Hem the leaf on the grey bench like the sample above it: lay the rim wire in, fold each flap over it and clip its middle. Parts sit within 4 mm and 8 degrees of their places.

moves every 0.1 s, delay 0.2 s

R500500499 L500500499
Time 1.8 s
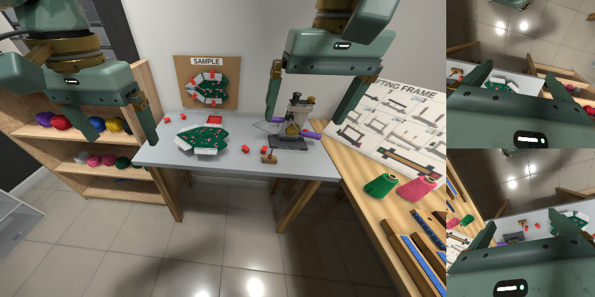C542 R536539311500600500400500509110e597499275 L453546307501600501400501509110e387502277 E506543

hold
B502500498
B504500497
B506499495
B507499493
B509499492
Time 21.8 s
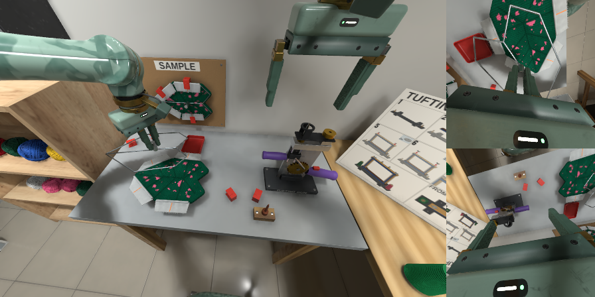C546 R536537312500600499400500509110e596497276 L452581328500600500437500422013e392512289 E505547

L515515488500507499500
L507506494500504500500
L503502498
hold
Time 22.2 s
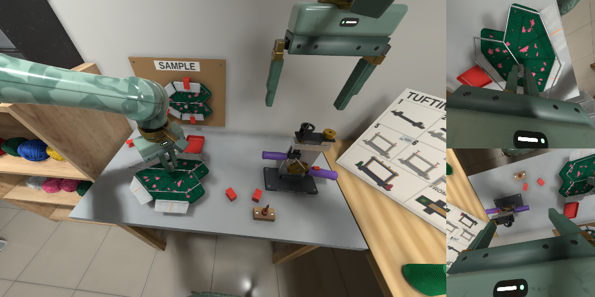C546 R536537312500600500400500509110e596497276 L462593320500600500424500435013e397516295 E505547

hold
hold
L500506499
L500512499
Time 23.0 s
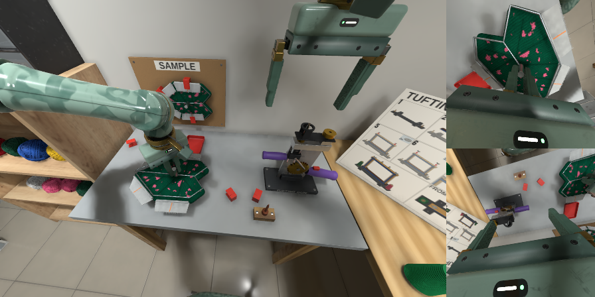C546 R536537312500600500400500509110e596497276 L463599320500600500423500436013e398519296 E505547

hold
L500501500
hold
L500500499
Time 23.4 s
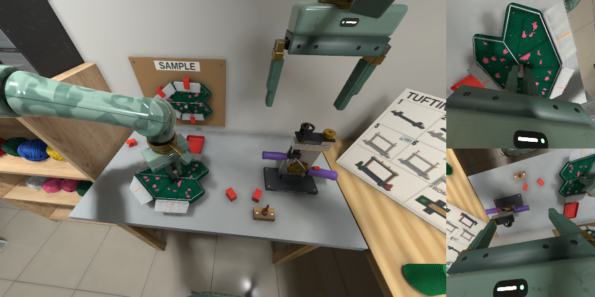C546 R536537312500600500400500509110e596497276 L463602320500600500423500436013e399521297 E505547

hold
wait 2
L500500499500499500525
hold
hold
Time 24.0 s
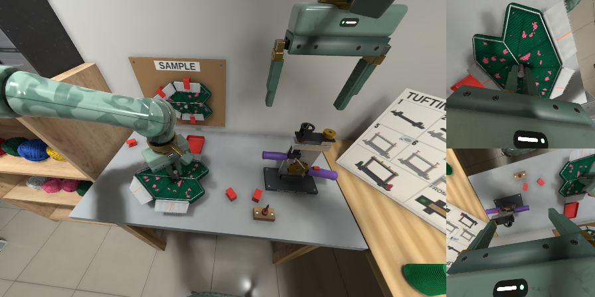C546 R536537312500600500400500509110e596497276 L463602320500600500423500436015e399521297 E505547

L500499500
hold
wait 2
L500494499
L500489499
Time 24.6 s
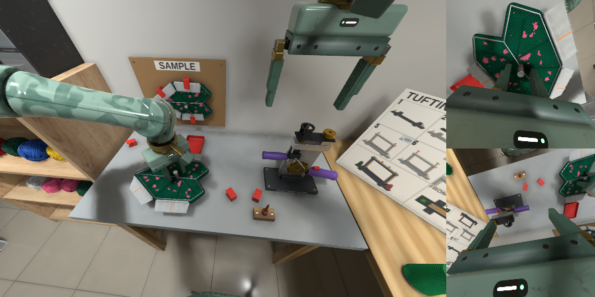C546 R536537312500600500400500509110e596497276 L463602320500600500423500436038e399521297 E505547

L500483500
L499479501
L494476505500494500500
L487477511500488500500
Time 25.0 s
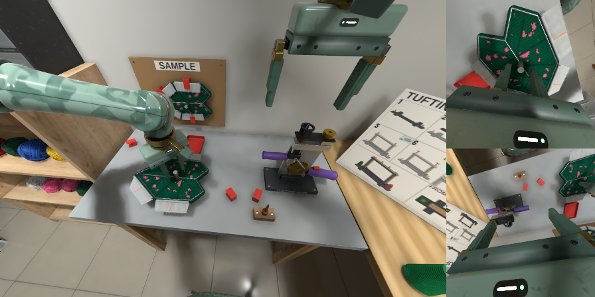C546 R536537312500600500400500509110e596497276 L463597320500600500423500436038e398519296 E505547

L475484521500481500500
L465491531500476500500
L458499537500473500500
L455504540500472500500
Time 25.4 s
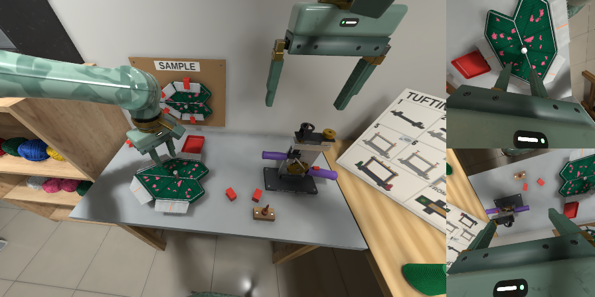C546 R536537312500600500400500509110e596497276 L456589327500600500439500421038e395515293 E505547

L454509541500472501500
L454512540500472501500
L454515540500471501500
L455516539501471501500
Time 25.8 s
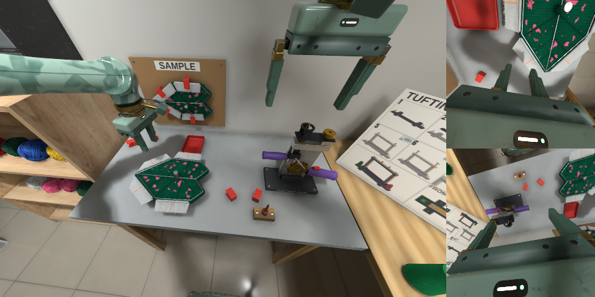C546 R536537312500600500400500509110e596497276 L437591344501600499475500403038e391518290 E505547

L457518539501472501500e507523512
L459519537501473501500e512523515
L462521533501475501500
L468520529501479501500
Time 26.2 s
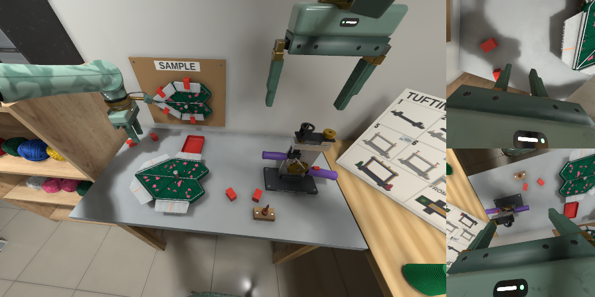C546 R536537312500600500400500509110e596497276 L418598361501600499517499401038e392524294 E505547

L478518520501484501500e515525513
L488514512501489501500
L495508505
L499503502501498501500
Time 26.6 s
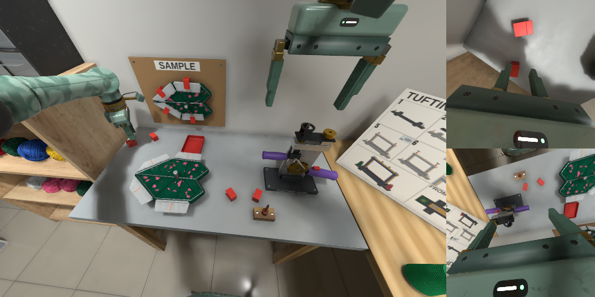C546 R536537312500600500400500509110e596497276 L406606371501600499544499410038e399534300 E505547

hold
L500500500
hold
hold
